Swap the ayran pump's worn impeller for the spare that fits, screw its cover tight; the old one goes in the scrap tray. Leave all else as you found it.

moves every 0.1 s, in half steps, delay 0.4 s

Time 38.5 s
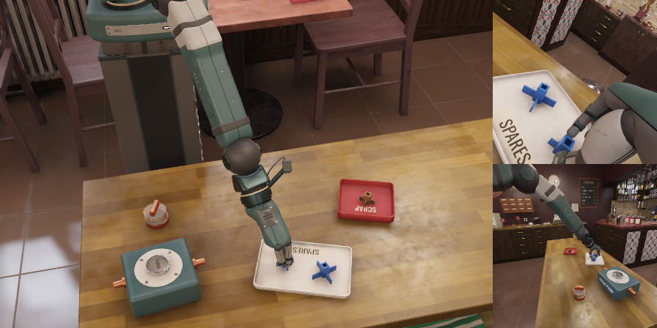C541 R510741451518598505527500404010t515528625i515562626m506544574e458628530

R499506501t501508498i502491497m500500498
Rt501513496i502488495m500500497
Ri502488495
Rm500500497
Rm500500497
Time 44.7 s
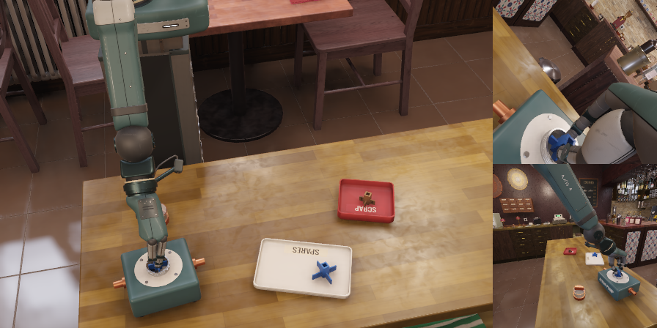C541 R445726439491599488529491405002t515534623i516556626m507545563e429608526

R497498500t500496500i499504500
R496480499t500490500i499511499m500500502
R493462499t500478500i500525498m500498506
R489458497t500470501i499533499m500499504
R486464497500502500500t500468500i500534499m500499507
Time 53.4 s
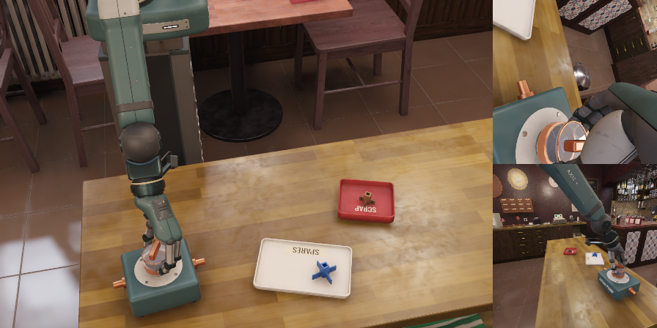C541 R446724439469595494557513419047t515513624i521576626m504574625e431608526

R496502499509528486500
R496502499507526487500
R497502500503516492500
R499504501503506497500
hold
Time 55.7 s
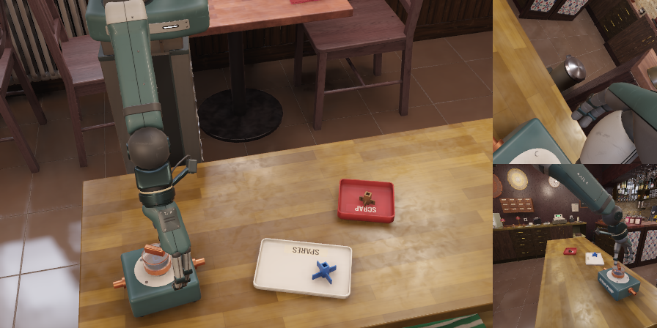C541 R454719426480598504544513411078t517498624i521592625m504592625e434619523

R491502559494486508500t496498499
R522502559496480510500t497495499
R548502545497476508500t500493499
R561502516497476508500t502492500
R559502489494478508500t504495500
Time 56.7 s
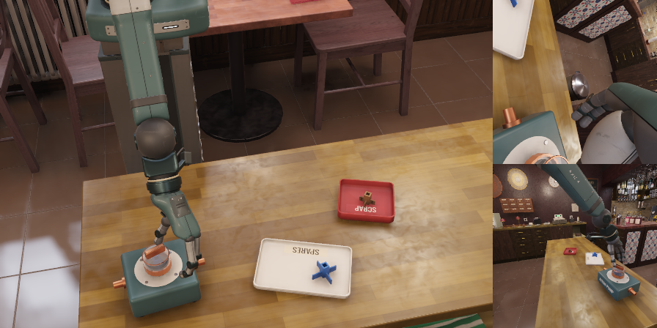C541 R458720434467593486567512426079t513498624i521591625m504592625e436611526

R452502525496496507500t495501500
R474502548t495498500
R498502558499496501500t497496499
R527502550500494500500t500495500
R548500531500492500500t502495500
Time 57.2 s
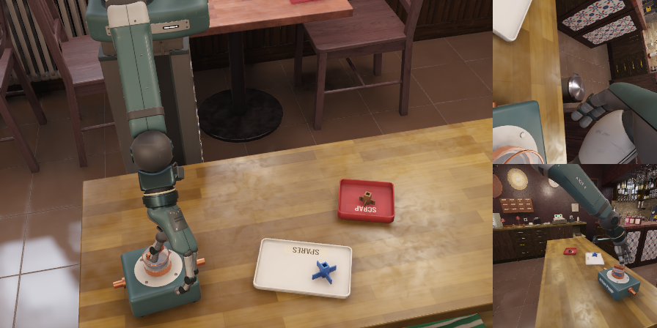C541 R449720428461590478571514431070t516506625i521591625m504592625e433612525

R554500500500492500500t504496500
R548502472500494500500
R523502452t504501500
R494500443500504500500t503504500
R466500455500508500500t501507501
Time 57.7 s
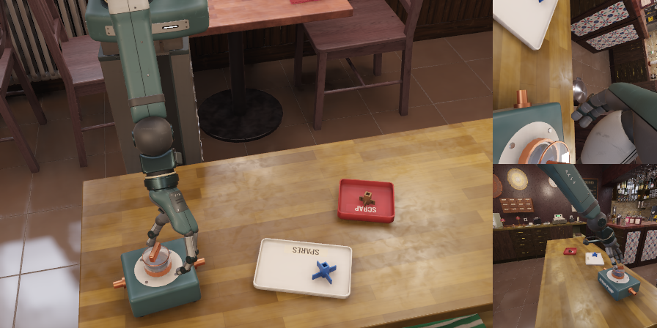C541 R455720438462589475575514435076t511500624i521591625m504592625e436607528

R448502473500510500500t495507501
R448502507500508500500t495504500
R457500534t495500500
R486500548
R511502551500496500500t499495500
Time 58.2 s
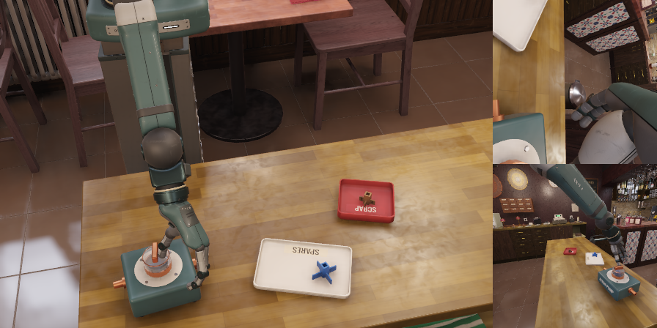C541 R455721427462589477573514433074t519502624i521591625m504592625e435615524

R524502538500494500500t501494499
R525502523t503494499
R517500509t505496500
R504500501500500500500t505498500
Rt505500500
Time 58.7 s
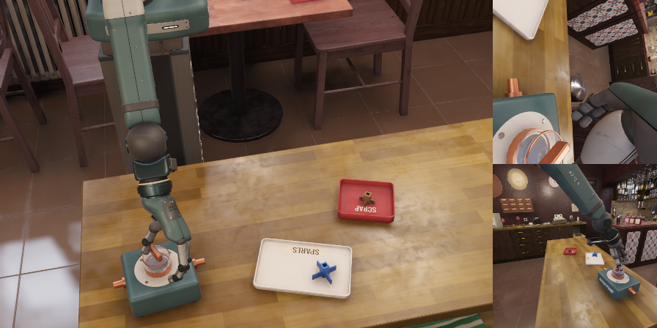C541 R450721436461589477573514433071t511505625i521591625m504592625e434607527

R500500500t505501500
Rt504502501
R500500500500500500500
R499500501t503503501
R486498508500502500500
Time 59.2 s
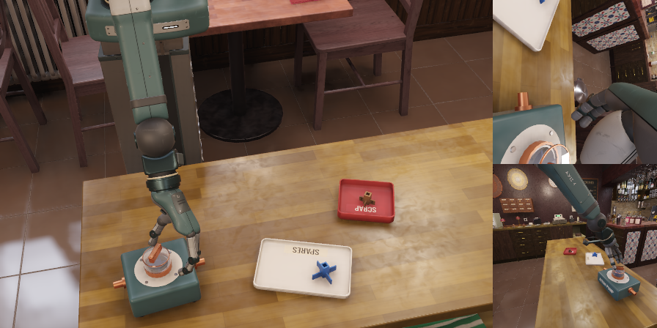C541 R453721438462589476574514434077t514499624i521591625m504592625e435606528

R472498514500504500500t501503500
R465494510500506500500t499501500
R466492503500506500500t498500500
R479496499t498500500
Rt498500500
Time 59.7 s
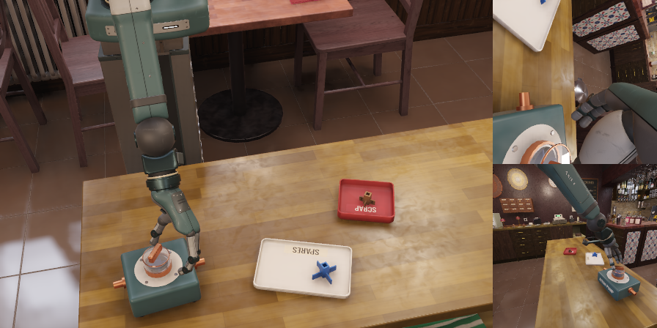C541 R451721439462589477573514433075t518502625i521591625m504592625e434605528

R497500500
hold
hold
hold
R500512500t500504500i500495500m500495501
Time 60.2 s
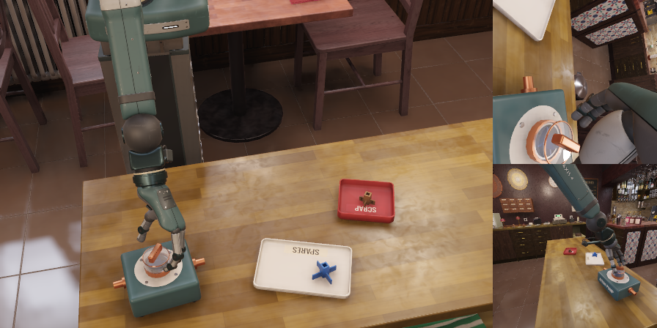C541 R446720440461589478571514431074t515502625i521591625m504592625e432603528

R500524500
R500526500t500504500i500495500m500495500
R500522500t500504500i500495500m500495500
R500514500t500504500i500495500m500495500
Rt500504500i500495500m500495500
Rt500504500i500495500m500495500
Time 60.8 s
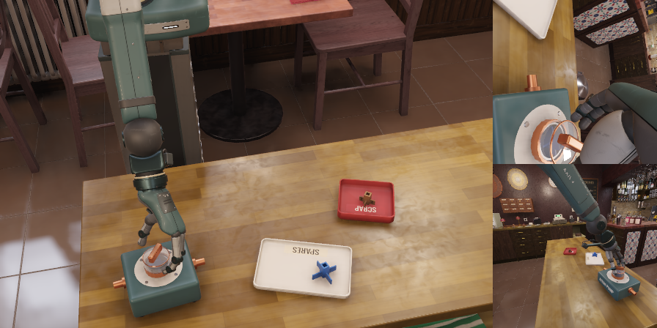C541 R445724440461589478571514431066t515506625i521587625m504587626e432606527

Rt500504500i500495500m500495500
Rt500504500i500495500m500495500
Rt500504500i501500500m500495500
Rt500499500i500501500m500495500
Rt500507499i500495499m500498499
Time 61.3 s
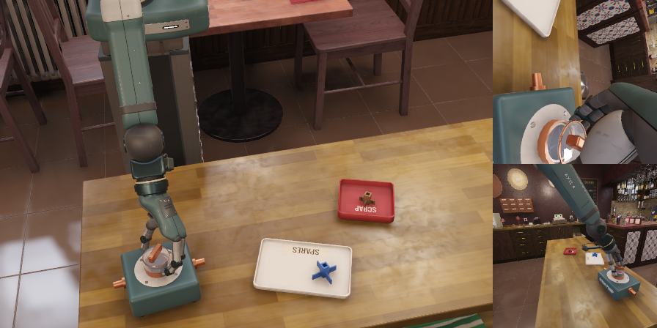C541 R445726440461589478571514431052t515512625i521580625m504579625e432607527

Rt501522497i499484498m500493498
Rt503536491i499476495m501488496
R499500501501502499500t503539489i499475494m501487496
R499504501504508496500t504540488i500473493m501485496
R497510500507514493500
R497516500511520489500
R496522501516528484500
R494526500516530484500
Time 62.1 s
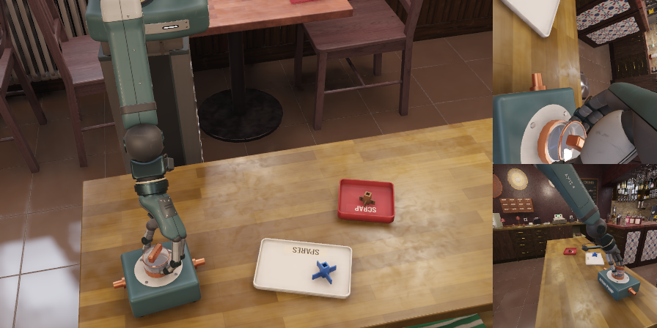C541 R445726440461590479570514430047t515515624i520578625m504576625e432608526

R494530503516530484500
R493532504516530484500
R493532504513530484500
R494532506513530484500
R494532506513532484500
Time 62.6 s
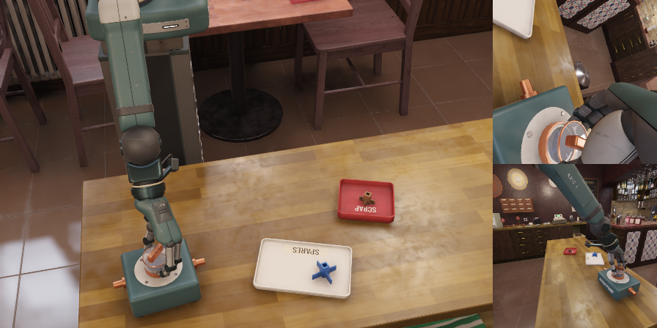C541 R446726439471595494555512417046t512514624i522576625m504575624e431610525

R494532506510532484500
R496532507510530484500
R497532508507530484500
R497532508507530484500
R497532508507530484500
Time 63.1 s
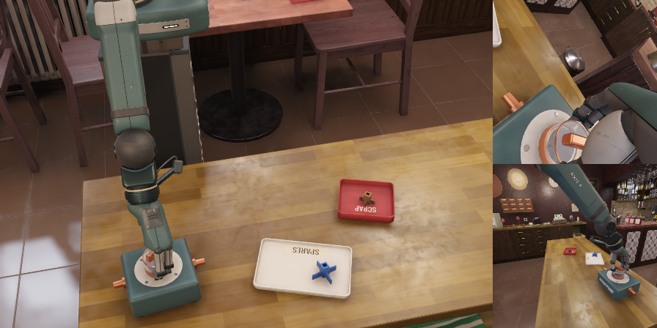C541 R445726439487599509530512405046t513514624i522576625m504574623e429611525

R499532510506532483500
R499532510503532483500
R499532510503530483500
R499530510503530483500
R501530510501528484500
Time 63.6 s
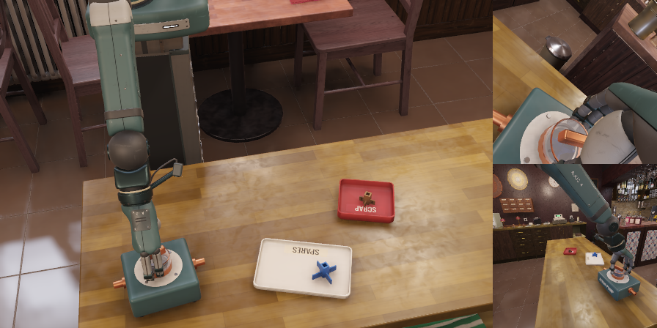C541 R444726439505599513505512401046t515514624i522576625m504574623e428611524

R501530510503518489500
hold
hold
R504532510500514492500
R501532510499526484500
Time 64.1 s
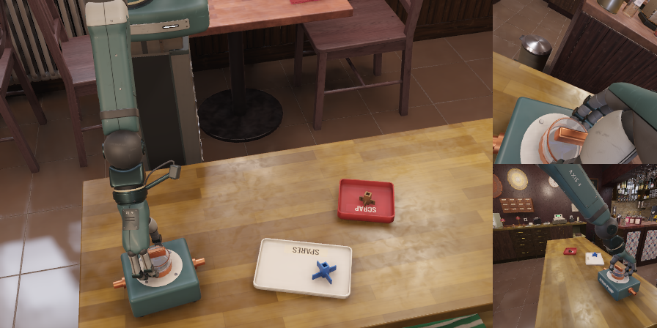C541 R444726439520597509484513402046t516514624i523576625m504574623e427610525

R501532510499530482500
R503532511497528480500
R503532511496528482500
R503532511496526482500
R504532510499516487500
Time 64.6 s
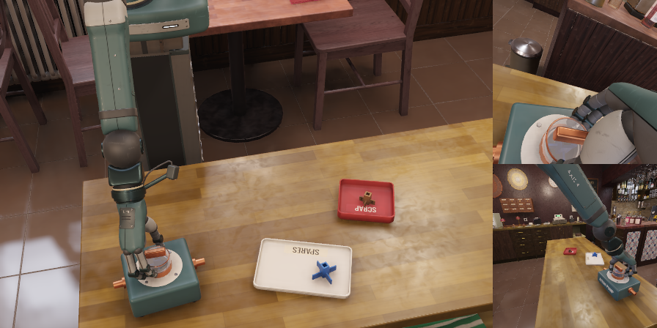C541 R443727439531595503470512405046t516514624i523575625m504574623e426609525

hold
hold
R506530508499514490500
R504532510493522482500
R503532508497516486500
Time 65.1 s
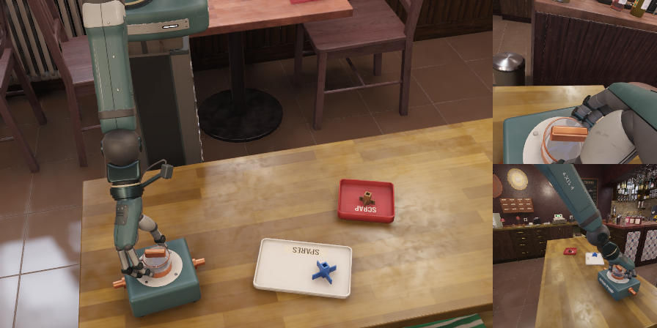C541 R443727440541591492456512411046t516514624i523576625m504575623e425609525

R504530507501508493500
hold
hold
R504516504t502531493i497481496m500490499
R501504501t501511499i499494499m500496500
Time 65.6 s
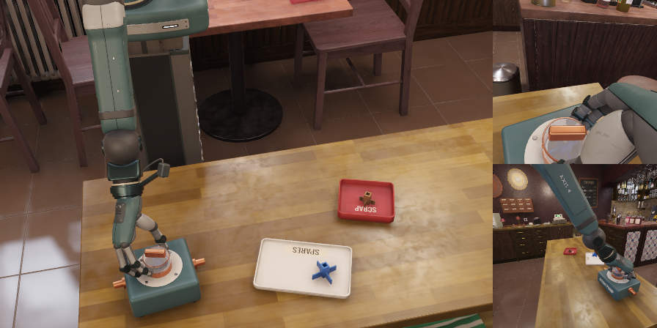C541 R443727440547587485449513415046t515514624i524576625m504575623e425608525

R501502501t500499500i500501500m500501500
R501502501500500500500t501497500i501503500m500503500
R506500500504490507500t501495500i501505500m500505501
R508496497508480514500t501488499i499513499m500515501
R508492494510476518500t500491500i498512500m500517502
